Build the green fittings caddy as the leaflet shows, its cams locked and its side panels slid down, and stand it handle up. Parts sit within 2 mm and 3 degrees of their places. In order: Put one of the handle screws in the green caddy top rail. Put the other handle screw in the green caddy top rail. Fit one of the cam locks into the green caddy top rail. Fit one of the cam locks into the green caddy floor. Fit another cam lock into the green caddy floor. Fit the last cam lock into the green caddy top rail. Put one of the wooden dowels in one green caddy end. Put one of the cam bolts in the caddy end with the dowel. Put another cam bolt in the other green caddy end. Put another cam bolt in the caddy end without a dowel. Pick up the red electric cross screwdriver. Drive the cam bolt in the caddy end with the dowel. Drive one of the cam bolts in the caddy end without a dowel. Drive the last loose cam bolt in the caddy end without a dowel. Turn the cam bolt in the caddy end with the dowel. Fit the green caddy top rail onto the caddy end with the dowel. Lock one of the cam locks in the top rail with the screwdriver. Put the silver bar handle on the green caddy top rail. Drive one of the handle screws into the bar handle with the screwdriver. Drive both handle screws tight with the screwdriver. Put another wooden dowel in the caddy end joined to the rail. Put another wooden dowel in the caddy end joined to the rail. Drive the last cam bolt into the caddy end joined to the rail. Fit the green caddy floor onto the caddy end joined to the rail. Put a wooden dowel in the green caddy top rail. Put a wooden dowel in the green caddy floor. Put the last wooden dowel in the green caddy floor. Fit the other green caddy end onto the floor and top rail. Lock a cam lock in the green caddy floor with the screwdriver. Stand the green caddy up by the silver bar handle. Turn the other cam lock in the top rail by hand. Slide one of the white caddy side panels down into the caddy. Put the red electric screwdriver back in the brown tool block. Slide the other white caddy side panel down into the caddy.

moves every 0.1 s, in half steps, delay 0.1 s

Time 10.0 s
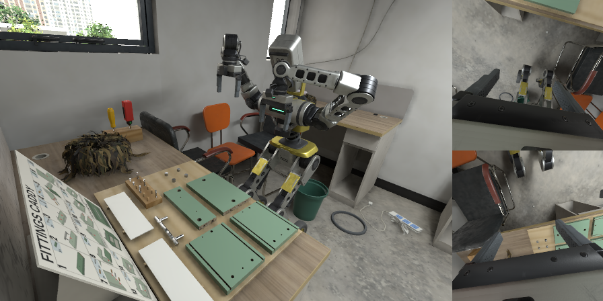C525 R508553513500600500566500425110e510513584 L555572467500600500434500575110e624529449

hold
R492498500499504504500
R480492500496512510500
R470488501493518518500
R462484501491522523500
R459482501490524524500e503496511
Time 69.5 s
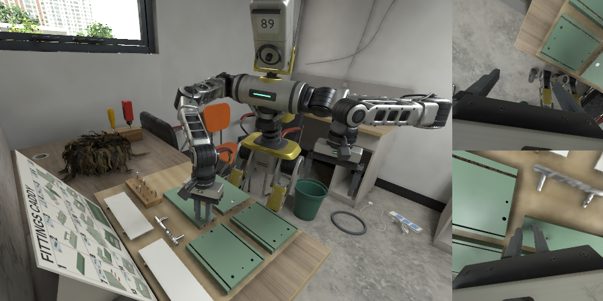C525 R492624386501600499405501531023e471547452 L579588384500600500417500556110e649535404

hold
hold
hold
R500480500
R500458500
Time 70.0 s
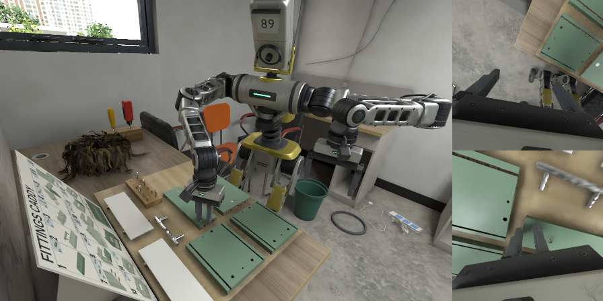C525 R492626386501600499405501531023e472549452 L579588384500600500417500556110e649535404

R499450499
R500460500
R500478500
hold
hold
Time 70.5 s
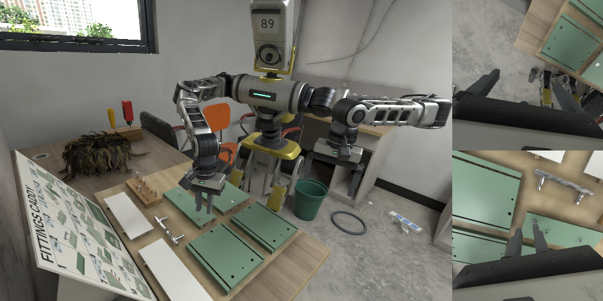C525 R492616385501600499405501531023e470543452 L579588384500600500417500556110e649535404

R500500500
B499500501
B499500509
B500500525
R503500500 L503500500 B501500542
B500500556
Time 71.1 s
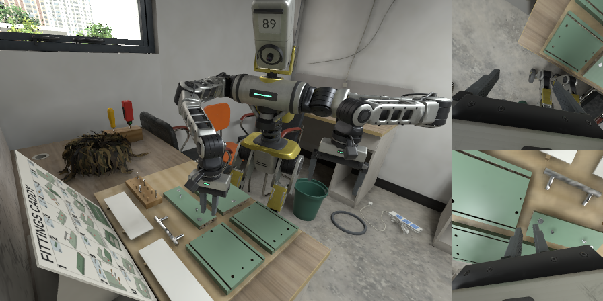C525 R498616383501600499404501527023e472543450 L585588385500600500414500551110e652535407

R503500500 B500500563
R501500499 L501500501 B500500565
B500500561
B500500552
B500500538
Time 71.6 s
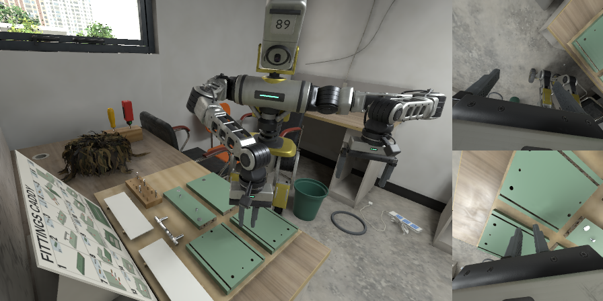C525 R526616372501600499400501504023e485543431 L611588394499600500405499531110e670536431

Re503492500 B500500521
R497500500 L499500499
L496500499
R497500500
hold
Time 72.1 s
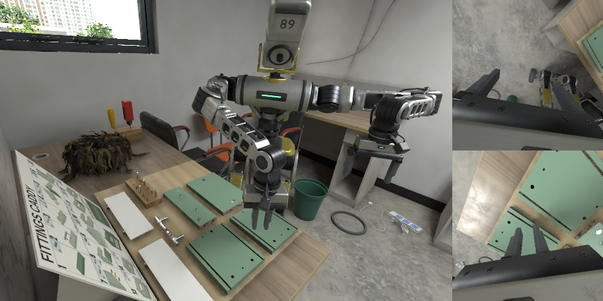C525 R533616370501600499400501499023e491542426 L616588397500600500403500525110e674535440

hold
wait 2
R476500515500500500494
R449498531
R426498542500502500500
R419498549
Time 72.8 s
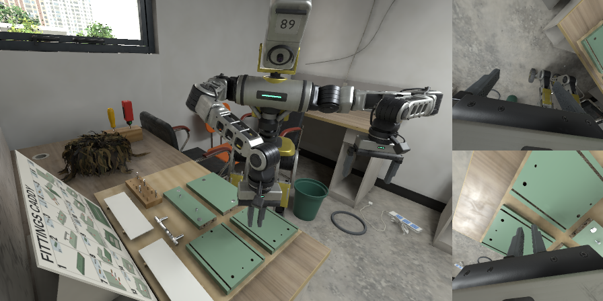C525 R527616374501600499400501498017e484540428 L616588397500600500403500525110e674535439

R413498551500502500500
R410498554
R410496554503502500500
R413498554503502500500
R412498553501502501500
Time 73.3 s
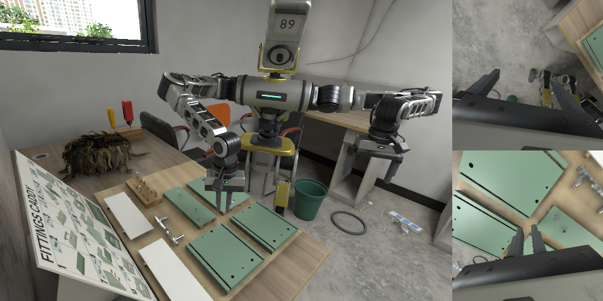C525 R504615388501600499400501500017e459534439 L616588397500600500403500525110e674535440

R412498553e434488562
R412498553500502500500e440490564
R412498553e443494570
R412498553501502501500e445498576
R412498553501502501500e451500579
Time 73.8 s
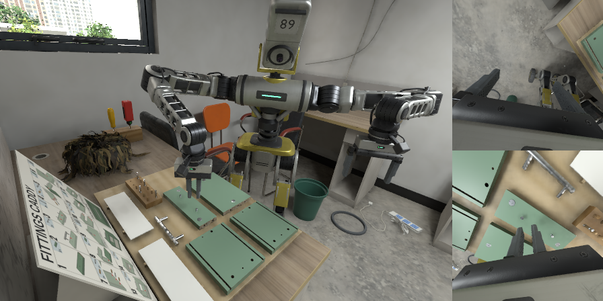C525 R480615402501600499400501502017e441532457 L616588397500600500403500525110e674535439

R412498553e458506577
R412498553503502500500
R412498553e465520587
R410498554501502501500e472524586
R412498553
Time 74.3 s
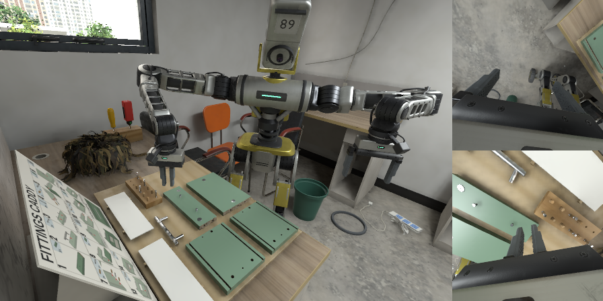C525 R456614416501600500400501504017e429534479 L616588397499600500403500525110e674535440

R412498553500502500500
R413498551500502500500
R419500549
R440510536501502501500
R466520519
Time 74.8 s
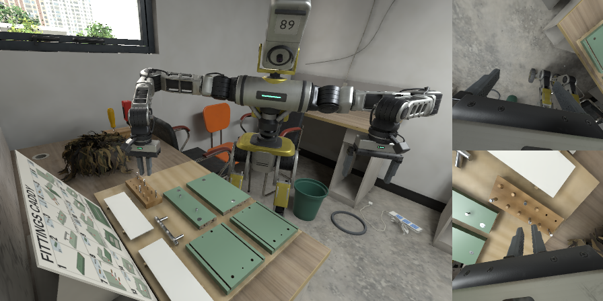C525 R433613431501600500400501505017e426540500 L616588397500600500403500525110e674535440

R486516508
hold
hold
hold
hold
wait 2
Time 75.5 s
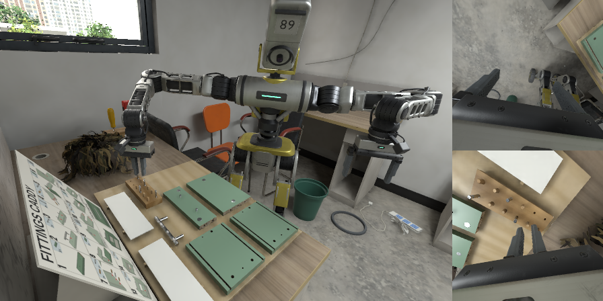C525 R428616433500600500400500506017e426541503 L616588397500600500403500525110e674535439

R500518500
R500536500
R501540501
R501530499
R500518500
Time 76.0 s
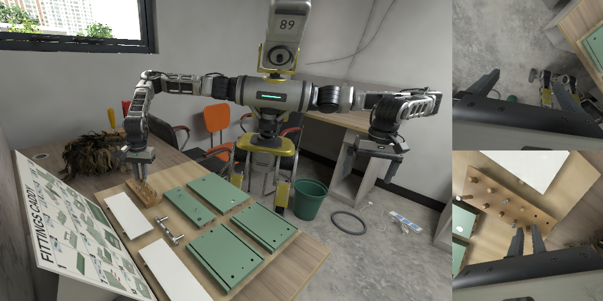C525 R428623434500600500400500506017e426542501 L616588397500600500403500525110e674535439

hold
hold
R500498500500500500483
hold
hold
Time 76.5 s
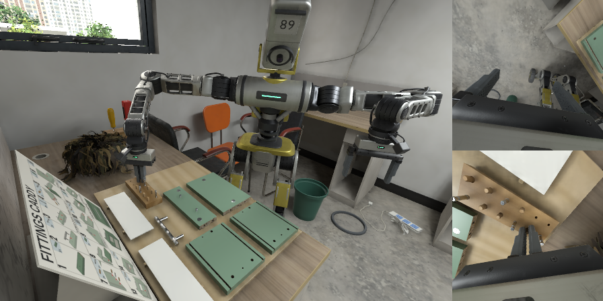C525 R428624433500600500400500506007e426542500 L616588397500600500403500525110e674535439

hold
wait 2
R500490500
R500476500
R500462500
R506454500
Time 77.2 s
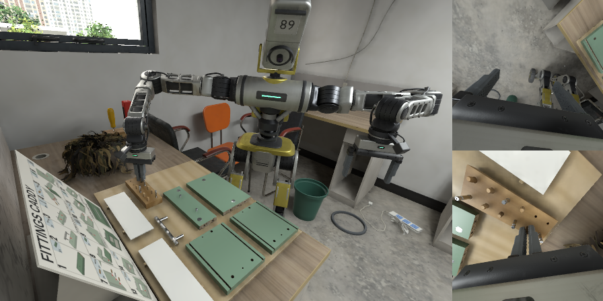C525 R428622433500600500400500506006e426542501 L616588397500600500403500525110e674535439

R530450505499498501500
R558452508499494504500
R583466499500490506500
R595480485500488506500
R597492467499486504500
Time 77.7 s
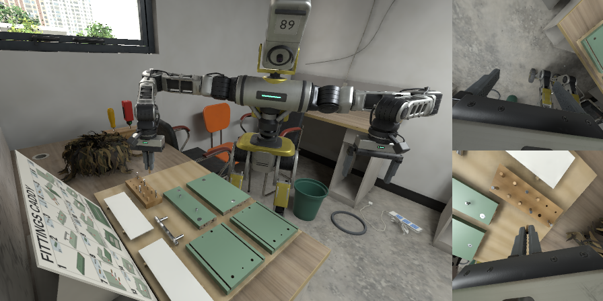C525 R439610434497600499400497502006e426541504 L616588397500600500403500525110e674535439

R592496452499484504500
R590498440500484503500e515474396
R586498433500484500500e525476391
R581500429499482499500e534484394
R577502427500480497500e539488403
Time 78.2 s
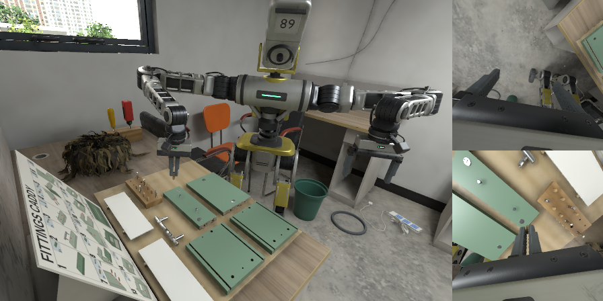C525 R464608421494600498401493487006e429535480 L616588397500600500403500525110e674535439

R574502422500482497500
R572504419501482499500
R567504417500482497500
R562506414501482496500
R558508410501482496500
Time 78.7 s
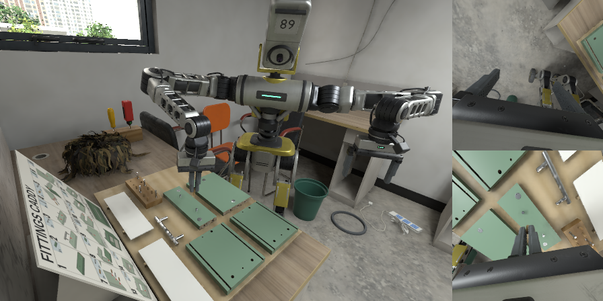C525 R484609399496600498405496470006e443534454 L616588397500600500403500525110e674535439

R555510410501484496500
R548520417500486497500
R538530430499486496500
R520542458
R504544484
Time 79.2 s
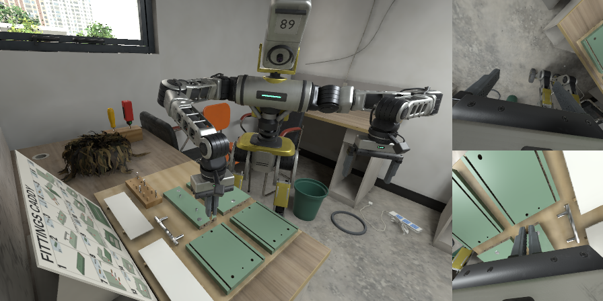C525 R498614377500600500410500456006e462541436 L616588397500600500403500525110e674535439

R497530497
R497510500
hold
hold
hold
hold
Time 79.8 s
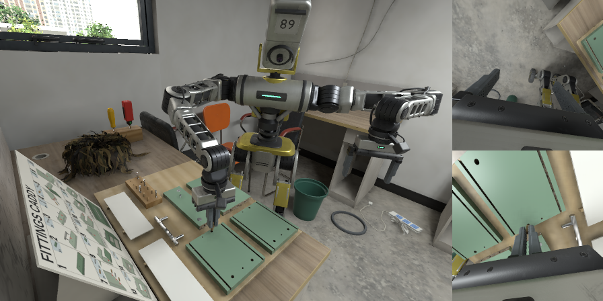C525 R499620375500600499410500456006e464545435 L616588397500600500403500525110e674535439

hold
R497504500501500501500
R496508501
R499510501
R497510500
R500514500
R500518500
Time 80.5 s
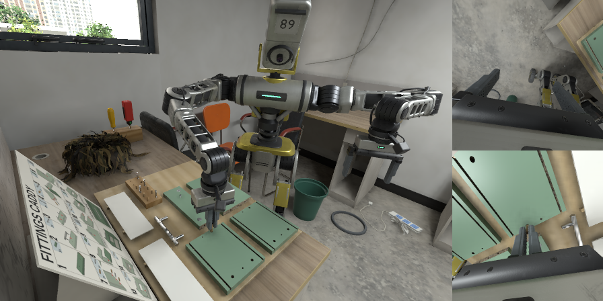C525 R498622375500600500410500456006e464546435 L616588397500600500403500525110e674535439

R500520500
R500524500
R500522500
hold
hold
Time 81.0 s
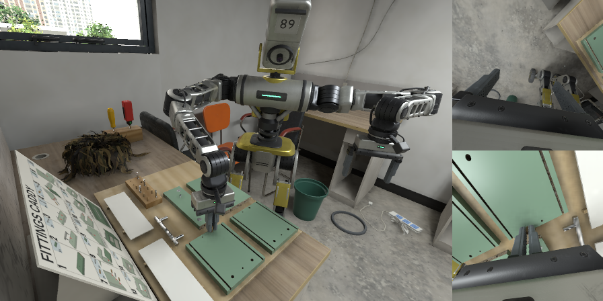C525 R499624375500600500410500456006e465547435 L616588398500600500403500525110e674535439

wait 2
R499506501
R499498501501500499511
R499496501
R500496500500500500500
hold
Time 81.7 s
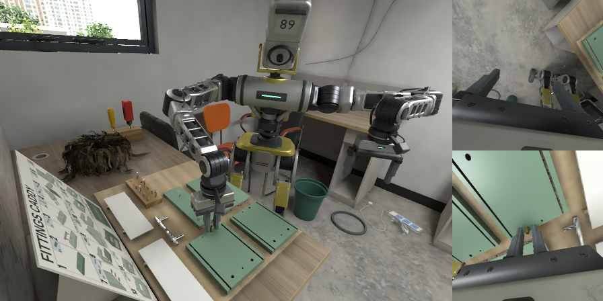C525 R498624375500600500410500456017e465547435 L616588397500600500403500525110e674535439

R500494500
R499470501
R491446508
R464452529
R436474554e430468549
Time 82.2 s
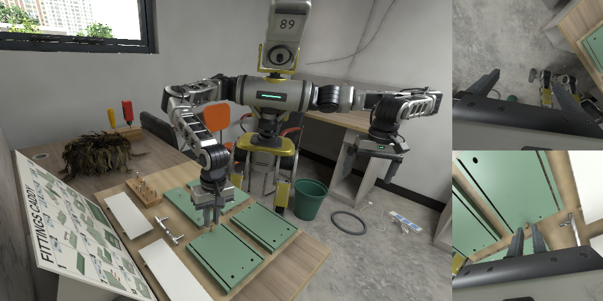C525 R498617376500600500410500456017e463544436 L616588397500600500403500525110e674535439

R420490567
R417496570
R416500571
R416500571
R416500571
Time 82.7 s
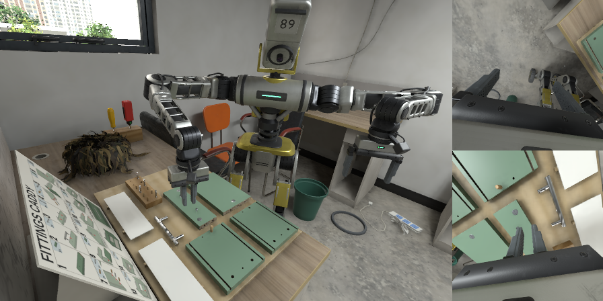C525 R477614393500600500410500456017e443538453 L616588397500600500403500525110e674535439

R416498571
R416500571
R416500571
R416500571
R417500570
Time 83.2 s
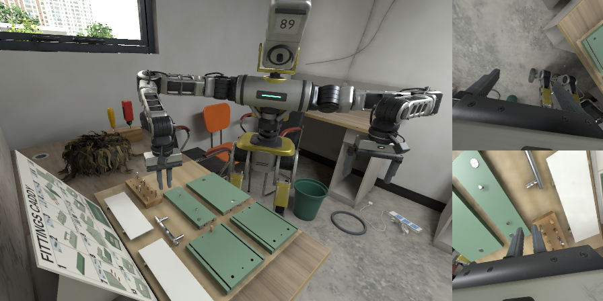C525 R455614412500600500410500456017e429539477 L616588397500600500403500525110e674535439

R417500570
R416498571
R414498570
R421502566
R441512549
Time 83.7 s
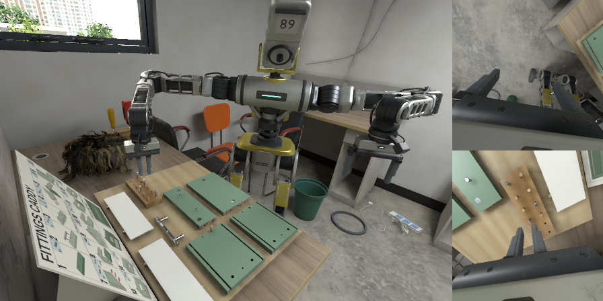C525 R432613431500600500410500456017e426542502 L616588397500600500403500525110e674535439

R466520528
R486516511
R496506504
hold
hold
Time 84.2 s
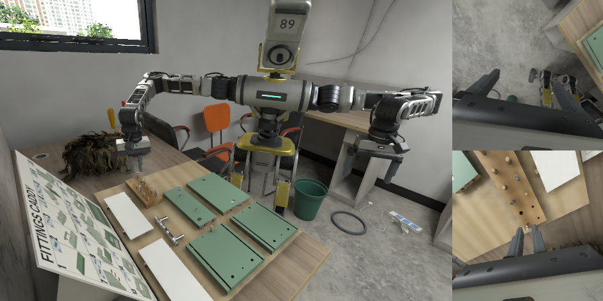C525 R423616439500600500410500456017e426543509 L616588397500600500403500525110e674535439

hold
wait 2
R501512499500498500500
R503524500
R501526501
R500520500
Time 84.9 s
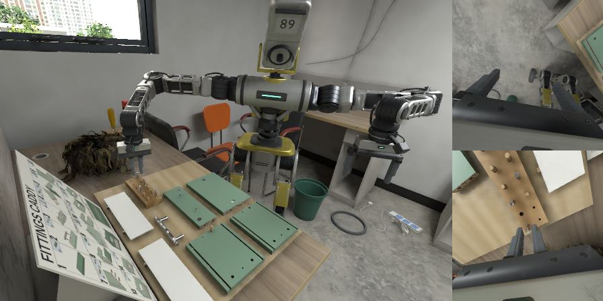C525 R423619439500600500411500455017e426544508 L616588397500600500403500525110e674535439

R500512500
hold
hold
R500500500500500500483
hold
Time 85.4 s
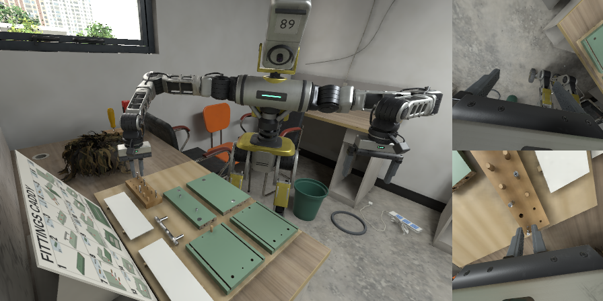C525 R423622439500600500411500455015e426544507 L616588397500600500403500525110e674535439

hold
hold
hold
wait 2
R500488500
R500472500
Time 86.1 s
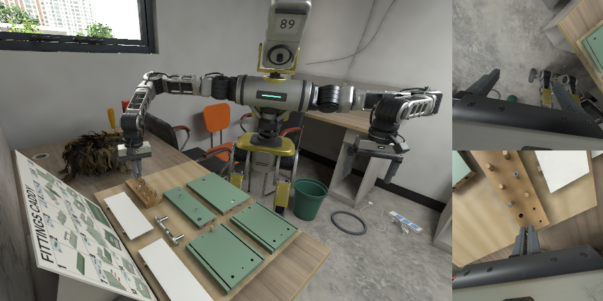C525 R423621439500600500411500455005e426544507 L616588397500600500403500525110e674535439

R503452494499498501500
R510442485500494503500
R523452455503486511500e498482460
R539474428503478520500e499476422
R549486416501474521500e502474408
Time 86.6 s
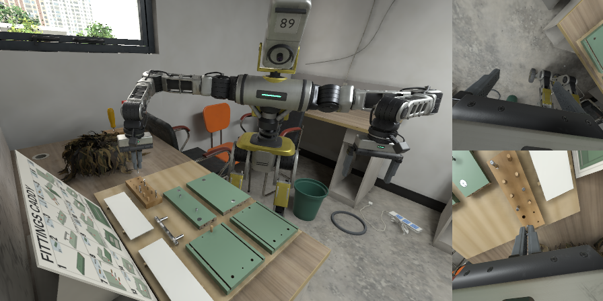C525 R427609432494600500415495448005e426542505 L616588397500600500403500525110e674534439

R555488416501474518500
R559490417501474513500
R562496417501474510500
R565496420500476506500
R569498422500476503500
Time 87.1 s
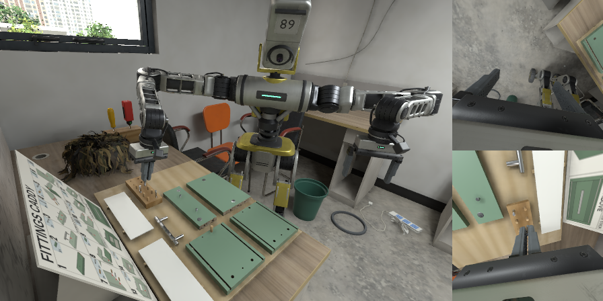C525 R442607409480598499431485429005e429536479 L616588397500600500403500525110e674535439

R572500424499476501500
R574502427499476499500
R577502430501476496500e547498426
R581504432503478492500e552500430
R583506436502478490500e554508433
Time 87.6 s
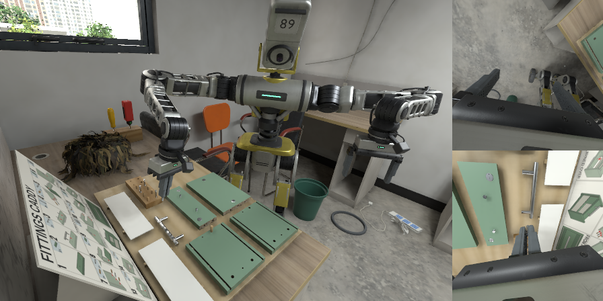C525 R463607390482598496448487415005e440536457 L616588397500600500403500525110e674535439

R584508437503480489500e557516438
R587508440506480486500e563518441
R587512443506480483500e567524443
R578522451504482484500e563524455
R565532461504486487500e558530462
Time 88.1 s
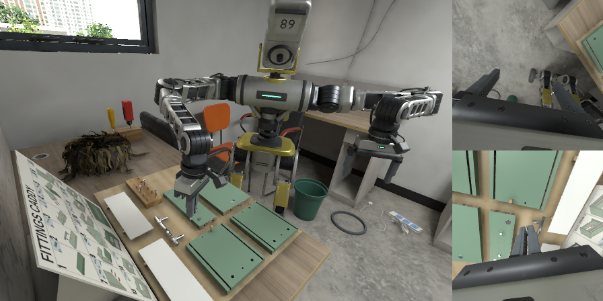C525 R486610373496600498464497407005e457540440 L616588397500600500403500525110e674535439

R538540476501492493500
R511542492
R497528500
hold
hold
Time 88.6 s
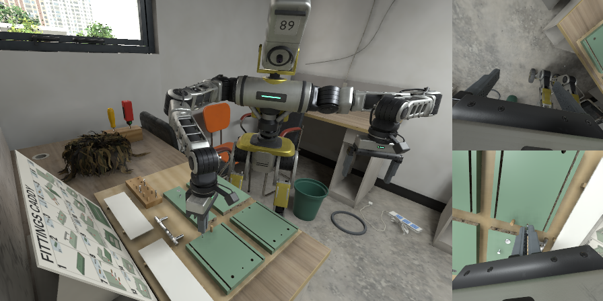C525 R492619369500600499469500405005e466547434 L616588397500600500403500525110e674536439

hold
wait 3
R500502500501500501500
hold
R501504501501500504500
hold
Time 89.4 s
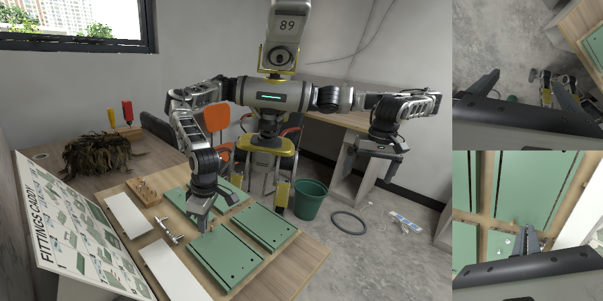C525 R492619369499600500469500405005e466547434 L616588397500600500403500525110e674536439

R501502499
hold
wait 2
R499502501
R499506501
R499510501
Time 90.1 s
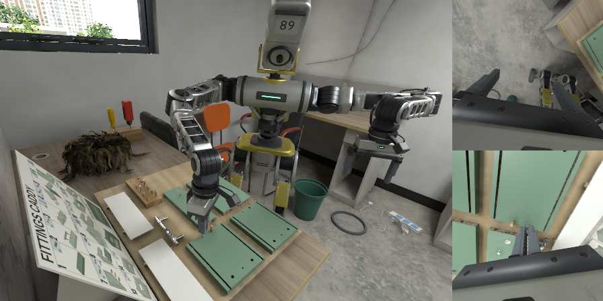C525 R493620369498600500469500405005e467547434 L616588397500600500403500525110e674536439

R500510500
hold
hold
hold
R499502501501500501512
hold
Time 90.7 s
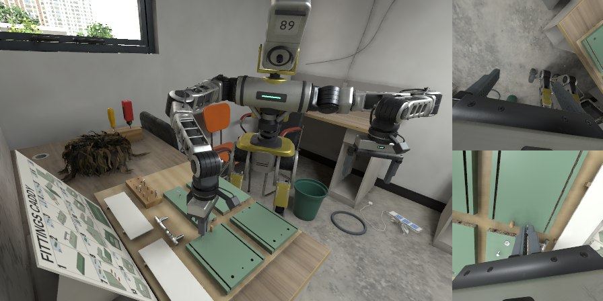C525 R493621369498600500469500405005e467548434 L616588397500600500403500525110e674536439

hold
R500500500
R500484500
R499456501
R484446515
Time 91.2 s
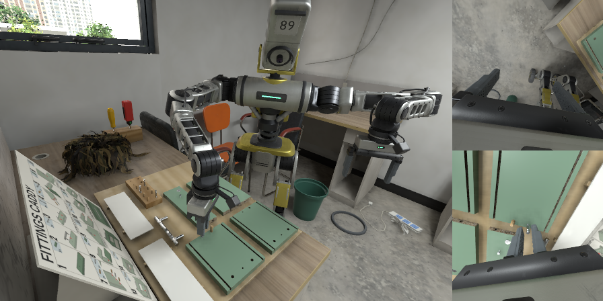C525 R492619370497600501469500405017e467547434 L616588397500600500403500525110e674536439

R457460542
R436480563
R427494571500500497500
R424500574
R423502576
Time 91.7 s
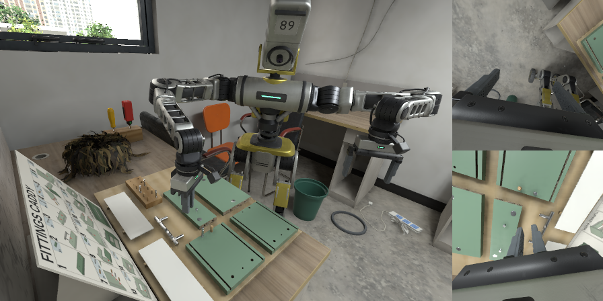C525 R478612383498600500469499405017e451541445 L616588397500600500403500525110e674536439

R423504576
R423504576
R424502574501500499500e450496586
R424502574e457498587
R424504574e464502589
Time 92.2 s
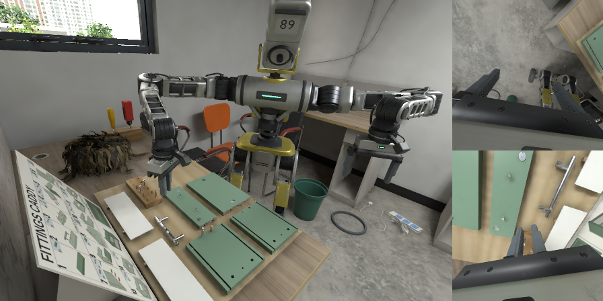C525 R457612404499600500469500405017e434540467 L616588397500600500403500525110e674535439

R423506576501500499500e471502590
R424502574
R426502573
R439508560500502500500
R460518539
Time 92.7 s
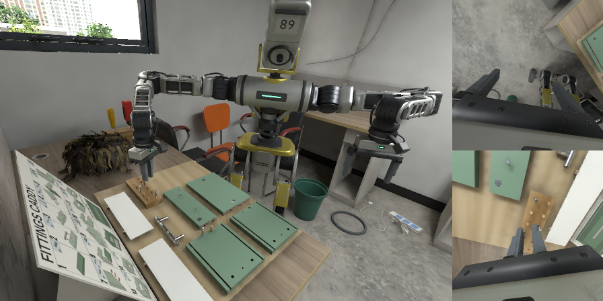C525 R437613424500600500469500405017e426541491 L616588397500600500403500525110e674535440

R479520521500500500500
hold
hold
hold
R500500500
hold
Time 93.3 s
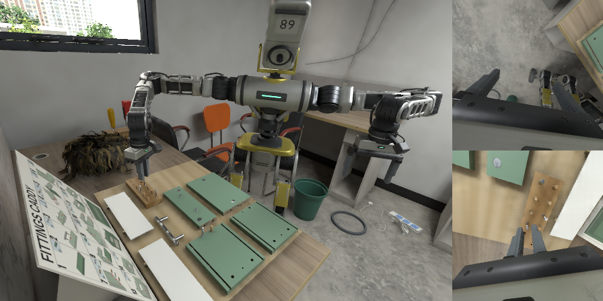C525 R433616428500600500468500405017e426542497 L616588397500600500403500525110e674535439

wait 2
R500512500
R501524501
R501526501
R500522500
hold
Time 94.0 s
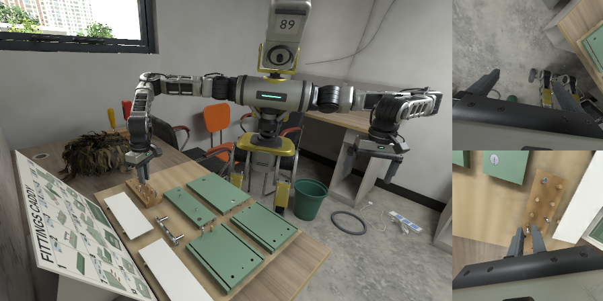C525 R433621428500600500468500405017e426543497 L616588397500600500403500525110e674535439

R500504500
hold
R500500500500500500483
hold
hold
hold
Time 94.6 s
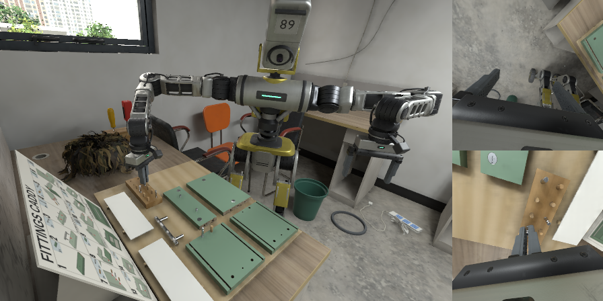C525 R433622428500600500468500405005e426544496 L616588397500600500403500525110e674535439

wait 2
R500486500
R503472500
R510452496
R524442490
R554460475
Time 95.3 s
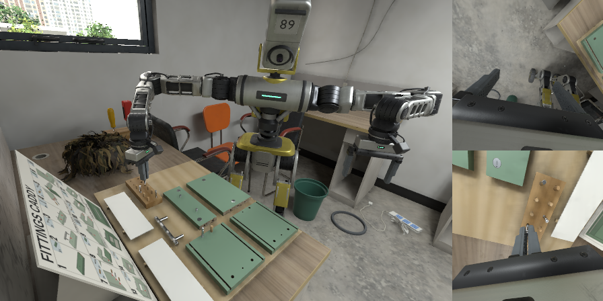C525 R434616428500600500468500405005e426543497 L616588397500600500403500525110e674535439

R585486461e506484443
R598500454
R598500454
R599500456
R599500456
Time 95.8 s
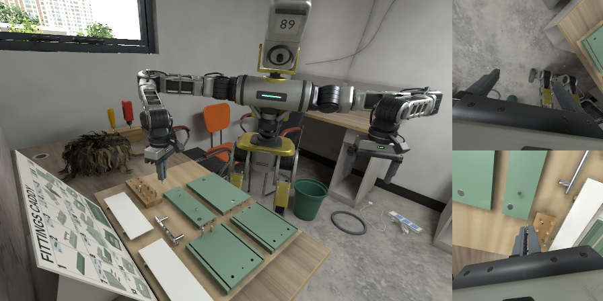C525 R455611418500600500468500405005e428540483 L616588397500600500403500525110e674535439

R599500456
R598500457e542494414
R597500456e546492418
R598500454
R598500454
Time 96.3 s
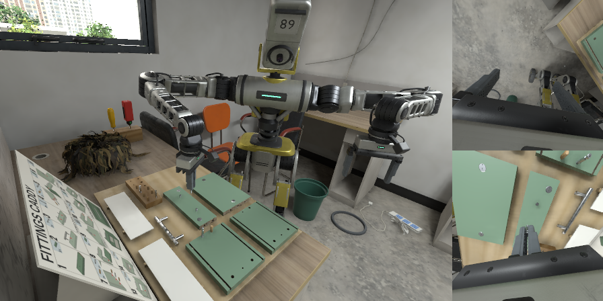C525 R482611406500600500468500405005e438538460 L616588397500600500403500525110e674535439

R599500456
R599500456
R598498454
R597500456
R598500457
